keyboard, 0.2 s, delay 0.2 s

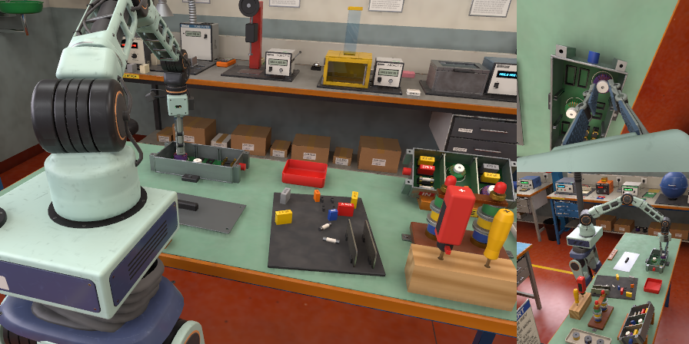R -244 500 1167, 0 100 2, -25 -2 97, 25. Base. Camera 555, 1 45 89, 100 -3 0

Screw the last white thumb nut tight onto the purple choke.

> d1 e24 x11
